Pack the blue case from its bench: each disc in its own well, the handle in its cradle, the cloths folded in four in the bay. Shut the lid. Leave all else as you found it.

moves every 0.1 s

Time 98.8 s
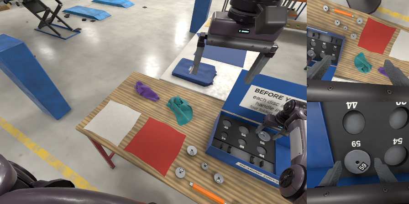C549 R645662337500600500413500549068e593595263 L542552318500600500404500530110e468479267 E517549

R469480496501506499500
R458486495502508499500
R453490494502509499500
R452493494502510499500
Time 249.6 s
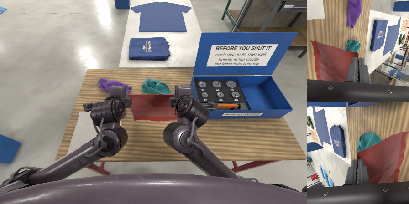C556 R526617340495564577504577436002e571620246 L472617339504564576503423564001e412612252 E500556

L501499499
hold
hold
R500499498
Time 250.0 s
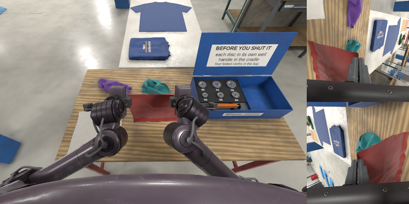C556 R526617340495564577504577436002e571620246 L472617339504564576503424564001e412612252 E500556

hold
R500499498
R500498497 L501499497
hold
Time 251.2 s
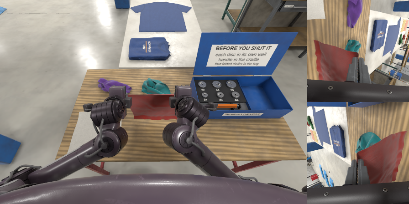C556 R526617339495564577504577436002e571620246 L472617339504564576503423564001e411611253 E500556

hold
hold
Le488491511
L501498499e479484512
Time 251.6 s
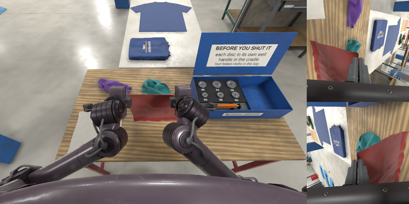C556 R526617339495564577504577436002e571620246 L473617339504564576502424564001e411611253 E500556

Le471479512
Le480485502
L501499497500500500500e482487496
Le476483495
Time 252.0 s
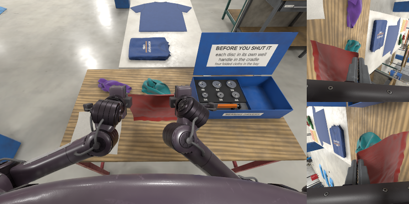C556 R526617339495564577504577436002e571620246 L472617339503564577503423564001e401604256 E500556

Le486491493
Le493497492
Le495498492
Le496499492
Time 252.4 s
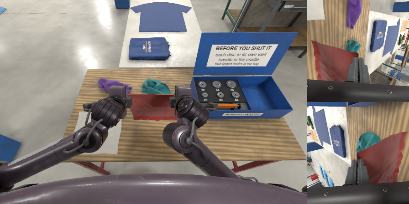C556 R526617339495564577504577436002e571620246 L472617339503564577503423564001e396600254 E500556

L502500498
Le498500495
hold
hold
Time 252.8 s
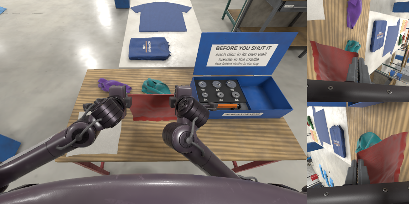C556 R526617339495564577504577436002e571620247 L472616339503564577503423564001e394598253 E500556

Le501501498
hold
hold
Le504503504
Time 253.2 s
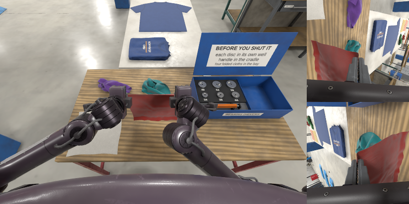C556 R526617339495564577504577436002e571620246 L472617339503564577503423564001e393598253 E500556

Le505503506
R500499497501499502500 L501499500500502500500e506507503
R499499493502497505500 L500499501499504500500e508511497
R497499489502496507500 L499501501498506500500e511515491
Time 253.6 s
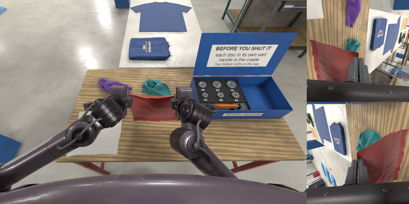C556 R526617337490563577502578437002e574620239 L473617339505564577505423564001e395600251 E500556

R495498488503496509500e496499443 L498500502498508499500e516519488
R494498489504495510500e489495438 L494502503497510499500e522524484
R493499487505495510500e483491439 L493504503497510500500e522522486
R493499485505494511500e483488448 L497503503498509501500
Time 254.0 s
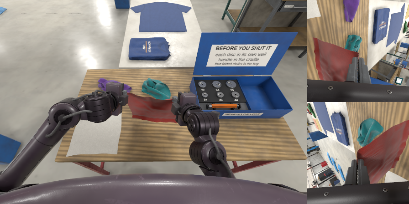C556 R523617333476556579495581441002e571618215 L471616342516565574513424564001e401606247 E500556

R493499484505493512500 L499501504498510500500
R492500483505493513500 L500500506498511500500
R491500483505493515500 L500500506499511500500
R490500484505492515500e507488482 L500500505499511500500
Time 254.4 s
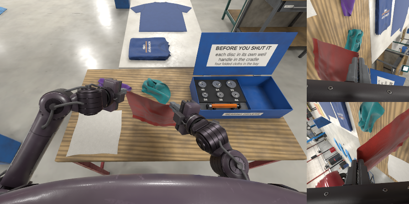C556 R520617326458543580484583446002e568611199 L471617345528567569523426563001e405609248 E500556

R489500484505492514500 L500499504498512500500
R489499484504493514500 L501499504498512500500
R490499486499495513500 L501500504499510500500
R493500489492499511500 L501499503499507500500
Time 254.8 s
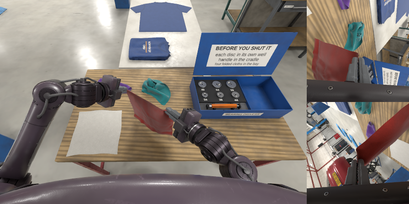C556 R515617320444533576472579445002e572607194 L471617347539568562533427560001e404607252 E500556

R494500491488501510500 L501499502499506500500
R494500492487502509500 L501499501500507500500
R494500492487502509500 L502499501500507500500
R494499491487502510500 L502499502499506500500e494493509
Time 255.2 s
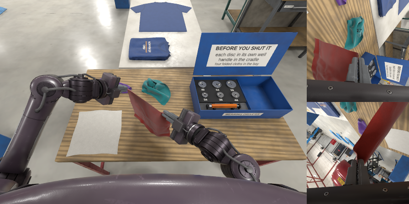C556 R512617317441539571459561432002e572608195 L472617348545569557538427557001e403606255 E500556

R494499491487502510500 L502499501499506500500
R493500491487502509500 L502499501499507500500e492491508
R493500492487501509500 L502500501499507500500e491490508
R493499492488501510500 L501499502500506500500e492491508
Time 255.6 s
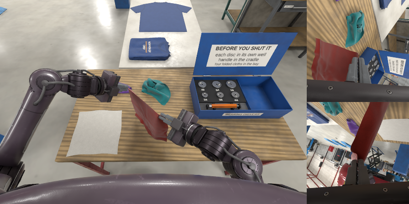C556 R509617314437544564450540423002e572610198 L472617349551569551544428554001e400601259 E500556

R494500492487502510500 L503499501500506500500e494492508
R493500491487502510500 L503499500499507500500
R493500491487501510500 L502499500499507500500e495491509
R493500492487501510500 L502500500499506500500e494490508
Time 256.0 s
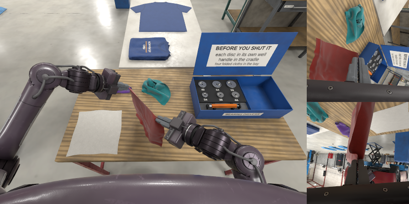C556 R506617310432546557443516419002e572612201 L473617350555570545549429550001e397598262 E500556

R493500493487502509500 L503499501500506500500e495491508
R493499492487502509500 L503499501500507500500
R493499492487501510500 L503499500499507500500e497492509
R493499492487501510500 L503499499499506500500
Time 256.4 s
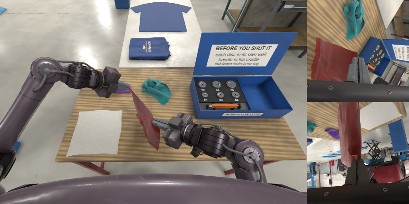C556 R502617308426546550440491420002e573614206 L474617350560570539554429546001e395594265 E500556

R492500492487503509500 L503499500499507500500e497491509
R491499491487504508500 L504500500499508500500
R490499491486505507500 L503499500500508500500e500491512
R489500492486505506500 L504499499499508500500
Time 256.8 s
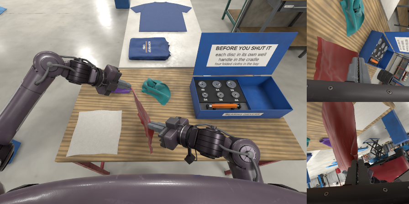C556 R498617304424547545438468429002e571615207 L475617351564570531559429540001e395590269 E500556

R489500491486506505500e488504504 L504499500499508500500e501491513
R489500491486506505500e487503502 L506500499499509500500e501490513
R489499492486506505500e496503505 L505499499499509500500e502490513
R489500492486506505500e499503507 L506499499499509500500e503491513
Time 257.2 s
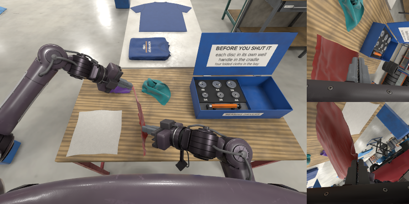C556 R493617301425551542435449444002e567616208 L478617351568571520563430533001e395586275 E500556

R489500492486506506500 L506499499499509500500e504492513
R489499493486506506500 L506499498499509500500e504492513
R488500493486506505500 L505499498499508500500e504491512
R488500493486506505500 L505499498499508500500e505491512
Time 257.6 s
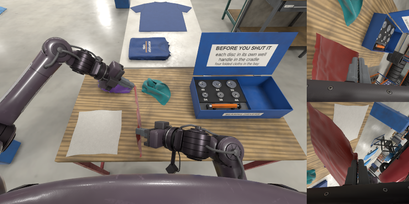C556 R487617298424553538435433464002e563617210 L479617351570571510567430526001e397583280 E500556

R489500493487505506500 L505499497499509500500e506491513
R490500493488505505500 L506499497500508500500e505491512
R492499494490505504500 L505499498500506500500e504492510
R494499495493503503500 L503499498500505500500e503492508
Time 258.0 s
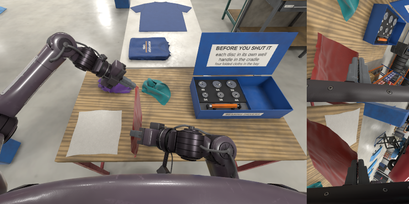C556 R483617296423554534438424481002e559617210 L481617350571571502569430519001e398579284 E500556

R497500497496501502500 L502499498
hold
hold
hold
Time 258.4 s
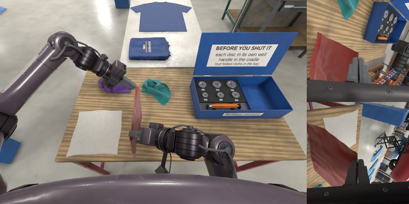C556 R482617296422554533439423483002e558617211 L481617350571571501569430518001e398578285 E500556

hold
hold
R502500499
R502500499500501500500 L502500499
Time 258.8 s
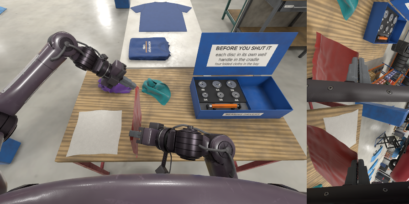C556 R482617296423554533439423483002e558617211 L481617350571571501569430518001e399578285 E500556

hold
hold
hold
hold
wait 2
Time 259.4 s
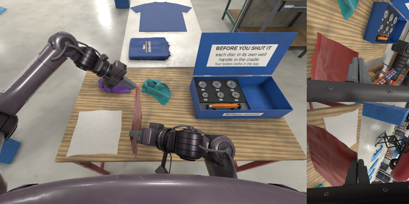C556 R482617296423554534439423483002e558617210 L482617350571571501569430518001e399578285 E500556

hold
hold
hold
R505503500498499499500e508506517 L505501501500501502500
R510506503496498498500e516509530 L510504503501502503500e507493511
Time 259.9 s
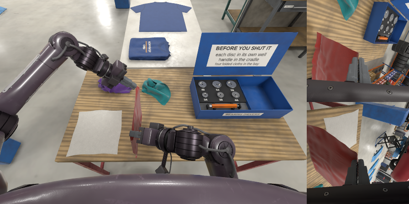C556 R483618296423555533438423484002e560618213 L482618351570571501570431518001e400578287 E500556

R514508505496498497500e523508534 L514507505502502504500e507490511
R515509504496499496500e528504533 L514509504502501505500e507490511
R515512501496499495500e531501527 L515512500501501505500e508492511
R516514498497499494500e531497522 L516514498501501505500e510493511
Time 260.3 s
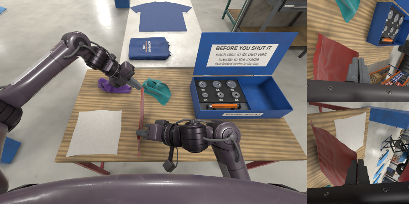C556 R489622298426561528434426487002e571620224 L488622352565576500575435515001e402574290 E500556

R516516497497498494500e530495519 L516515498501500505500e512494511
R516516499497499494500e529493518 L516515499501500505500e514497511
R517517499497499494500e528492517 L517516499500500505500
R517517500497499494500e527491516 L517516499500501505500
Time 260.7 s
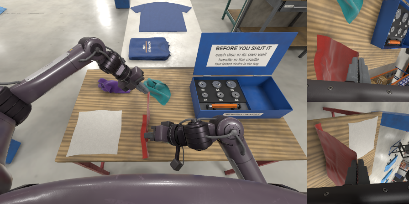C556 R496630298432569523427432489002e584617231 L495629352559580500580441514001e407573295 E500556

R516516500497499494500e526490516 L517516499501501505500
R516516498497499494500e524489516 L516515499501500505500
R516516498497499494500e523489515 L515516498500500506500
R517516499497499494500e521488515 L516515499501500506500
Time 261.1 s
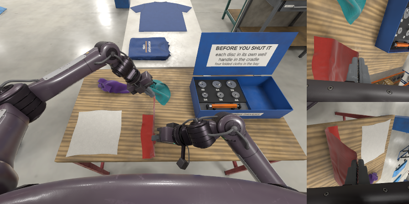C556 R503637298438576519422439491002e595612237 L502637352553585500584448513001e415574299 E500556

R516516499497499494500e520487515 L516515499501500505500
R516516499497499494500e518486515 L515516499500501505500
R516516499497499494500e517486515 L516516499500501505500
R516516499497499494500e515487515 L516515499501500505500
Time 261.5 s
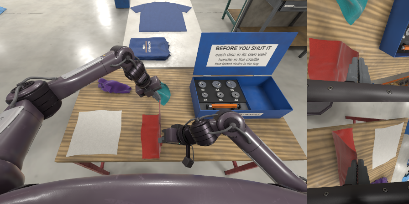C556 R510644298445582514416446493002e603606243 L510644352546589500588455512001e424575302 E500556

R516516499497499494500e513487514 L515515499501500505500
R516515498497499494500e512487514 L515515499501500505500
R515514499497499494500e510489513 L514513498501500504500
R512511499498499495500e505493509 L510511498500500504500
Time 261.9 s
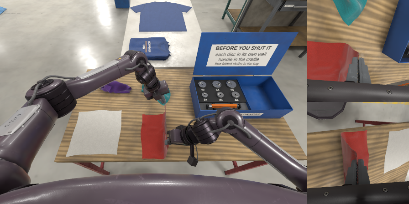C556 R517651298453588509412453494002e609600248 L516651352539592501591461512001e434576304 E500556

R506506499 L505506499
L501501499
hold
hold
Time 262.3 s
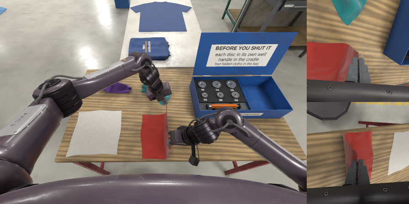C556 R519653298454589509411455494002e610599248 L518653352538593500592463512001e437576304 E500556

hold
hold
R499499499 L498499499
R498499499
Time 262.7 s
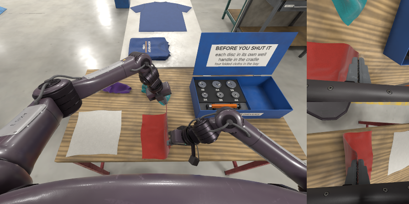C556 R519653298454589509411455494002e609599248 L518653352538593500592463512001e437576304 E500556

hold
hold
hold
hold
R494505499499500497500e494503513 L493505498
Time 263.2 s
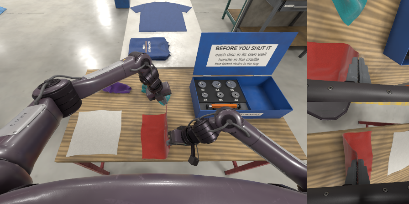C556 R518653298454589509411455494002e609600249 L518653352538593500592463512001e437576304 E500556

R489510498499501494500e489504522 L488510497500501501500
R485513498499501493500e486505525 L484513497
R484514497499500492500e483505527 L483514497
R485515497499500492500e480504528 L483515496501500500500
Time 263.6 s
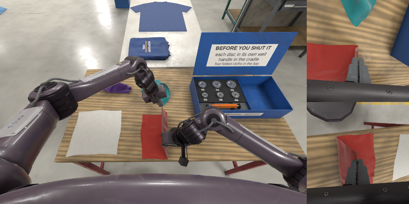C556 R513659297464593507407464495002e604601258 L512659352537593500592463511001e433578303 E500556

R485514497499501492500e479503527 L484514496501501501500
R485514496498501492500e476503528 L484514497
R485515497498500492500e475502528 L484514497
R486515497499500492500e474500527 L483514497
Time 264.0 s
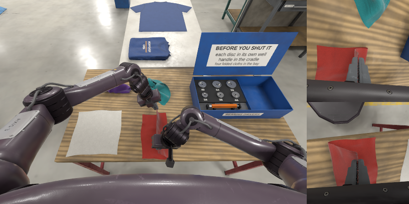C556 R506665297475597505403475497002e594603270 L505665351536593500593464510001e429580301 E500556

R485514497499501492500e472498526 L484514497
R485514497499501492500e470497525 L484514496501501501500
R486514497499500492500e469496523 L484514496
R486514496498500492500e468495522 L485514497
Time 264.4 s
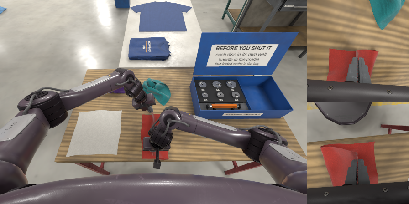C556 R500672296487599503401487498002e582602281 L498672350535594501593465509001e425582298 E500556

R486514496498501492500e466494520 L484515497500500501500
R486514497499501492500e465494518 L484515497500501501500
R486513497499500492500e465493516 L485514497
R487512497499500493500e467496510 L486512497
